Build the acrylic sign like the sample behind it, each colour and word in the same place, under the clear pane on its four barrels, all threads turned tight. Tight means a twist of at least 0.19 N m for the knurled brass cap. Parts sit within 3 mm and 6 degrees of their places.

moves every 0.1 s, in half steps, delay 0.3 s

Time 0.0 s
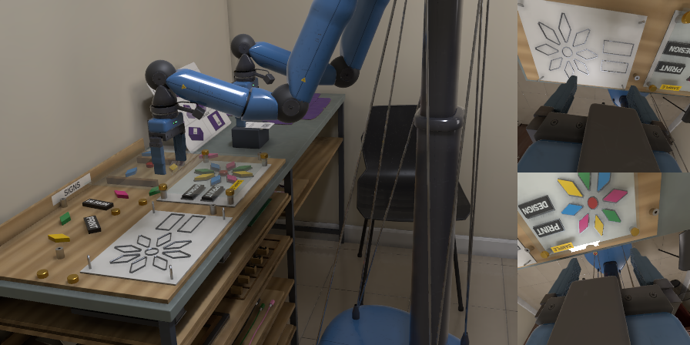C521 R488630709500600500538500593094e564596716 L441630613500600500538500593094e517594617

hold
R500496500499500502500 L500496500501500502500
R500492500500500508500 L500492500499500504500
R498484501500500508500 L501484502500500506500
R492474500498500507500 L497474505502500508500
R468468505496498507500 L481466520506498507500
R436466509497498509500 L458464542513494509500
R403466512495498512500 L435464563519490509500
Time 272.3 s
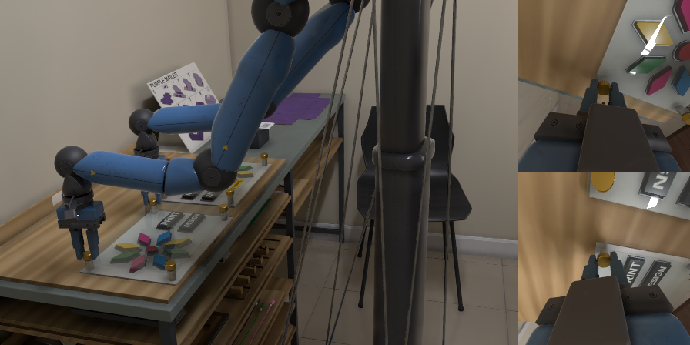C521 R420667643500600500600500495025e499599649 L394667567500600500598500479025e474614560

R502498499499570498500 L502500499500572500500
hold
L500498500500504500500
R502500499500502500500 L500498500500500500504
hold
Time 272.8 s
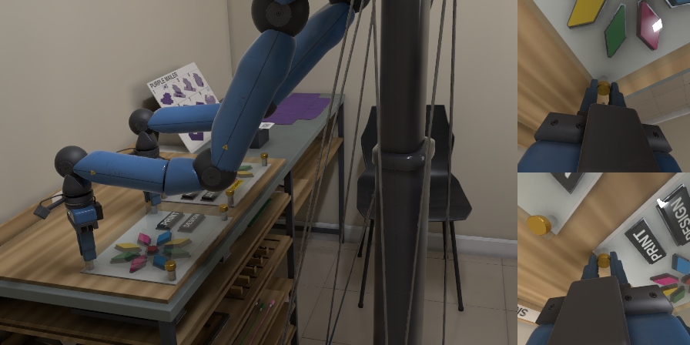C521 R420667644500600500561499421024e499599649 L394667567500600500547500412024e474614560

L500498500500504500500
L502498499500520500500
L502498499500534500500
L502498499500526500500
hold
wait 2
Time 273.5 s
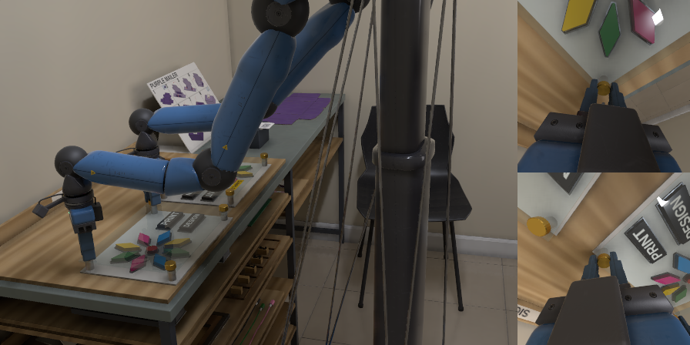C521 R420667644500600500561499420024e499599649 L394667567500600500535500406024e474614560

hold
L499500498500522500500
L499500498500538500500
L502500499500526500500
L502500499500510500500
hold
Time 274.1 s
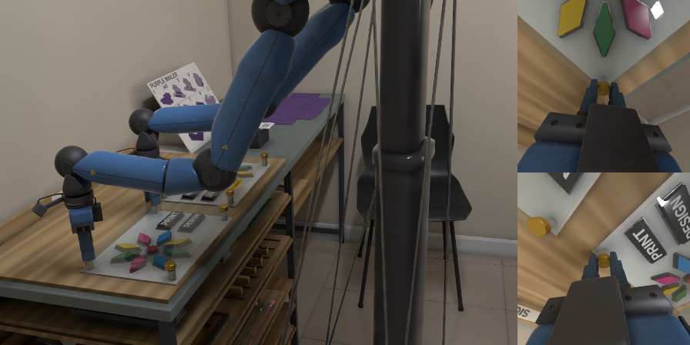C521 R420667644500600500560500420024e499599649 L394667567500600500525500403025e474614560

hold
R501500498500502500511 L502500499500500500511
hold
hold
hold
R500498500500500500500
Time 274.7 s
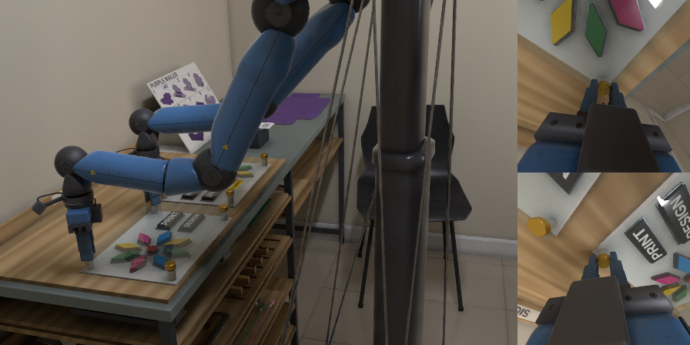C521 R420667644500600500560500420024e499599649 L394667567500600500514500401024e474614560

L500498500
hold
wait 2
R500490500 L500492500
R500480500 L500480500
R502462499501500502500 L502460499499500502500
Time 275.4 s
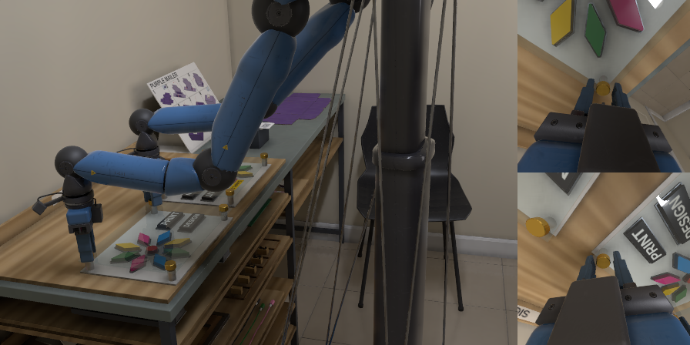C521 R420667644500600500560499420035e499599649 L394667567500600500514500401035e474614560

R506444500501500504500 L506444500499500504500
R515434502499500511500 L518436499501500510500
R525432501499500519500 L528432496501500518500
R538432501500500527500 L538430495504500526500
R542432502499500532500 L544430495503500532500
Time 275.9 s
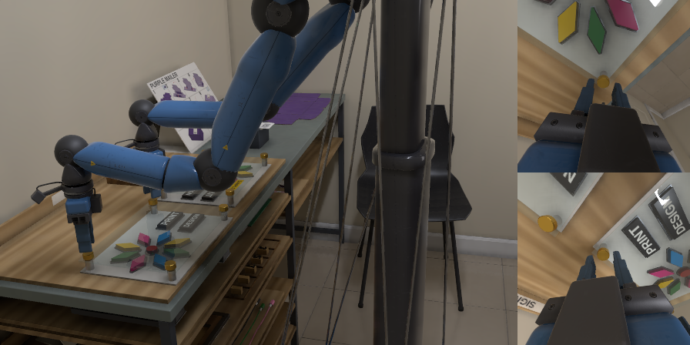C521 R420659644499600500560501420035e501601649 L395659567498600500514500401035e474614560

R542434502498500530500 L544434495503500530500
R536438502499500525500 L537440497504500526500
R521456500499500517500 L522458498503500516500
R508478500498500509500 L510478499500500508500
R500492500 L502492499
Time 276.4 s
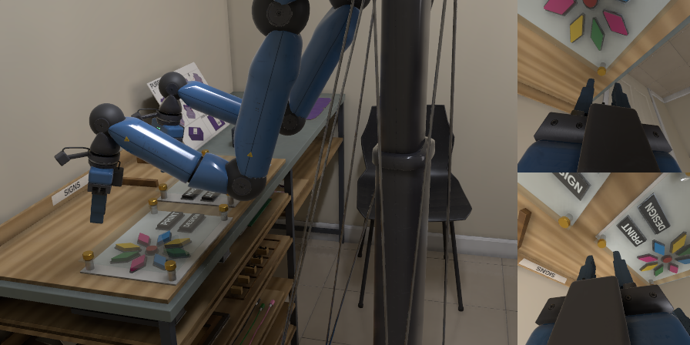C521 R430640644474597499558514420035e519613650 L405640566474596502513505401035e491620558

hold
hold
hold
hold
hold
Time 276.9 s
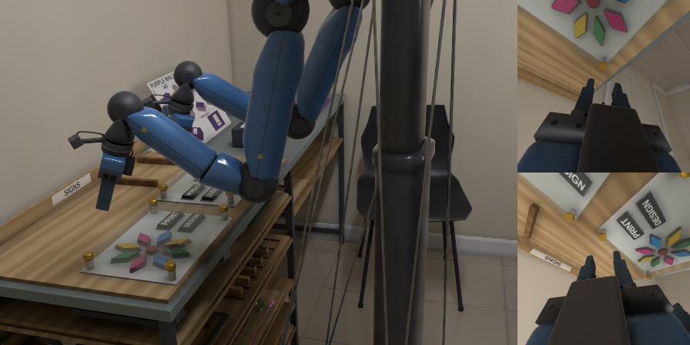C521 R433634644466594498557519420035e524615650 L408634566466594503512507401035e496621558

hold
hold
hold
hold
hold
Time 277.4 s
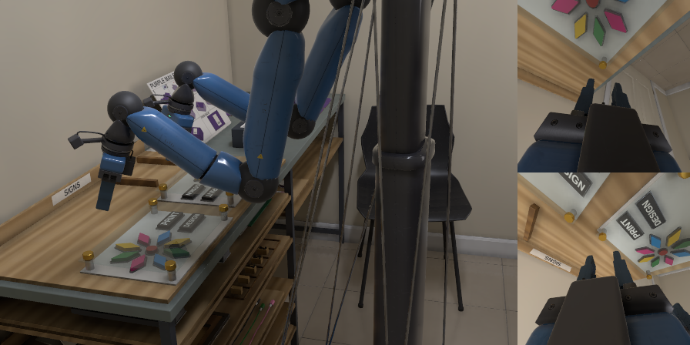C521 R433634644466594498557519420035e524615650 L408634566466594503512507401035e496621558

hold
hold
hold
hold
hold
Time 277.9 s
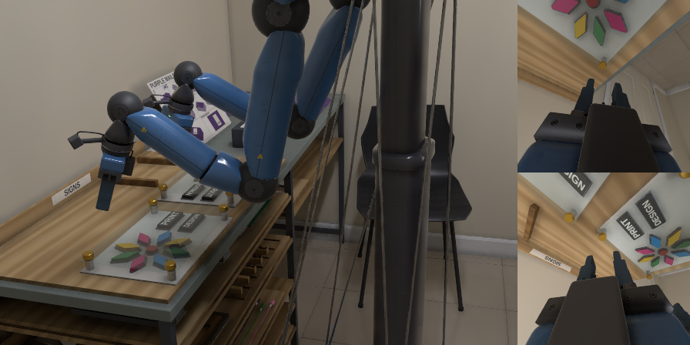C521 R433634644466594498557519420035e524615650 L408634566466594503512507401035e496621558

hold
hold
hold
hold
hold
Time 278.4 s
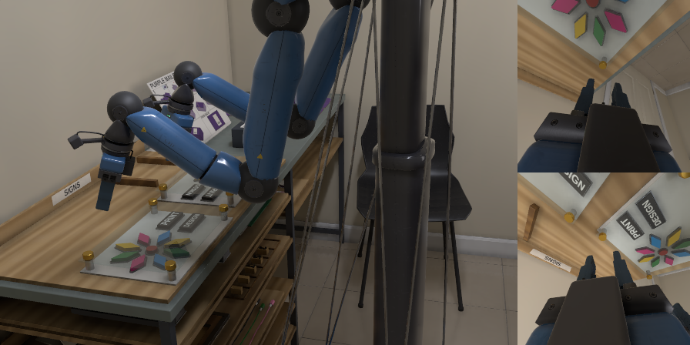C521 R433634644466594498557519420035e524615650 L408634566466594503512507401035e496621558

done
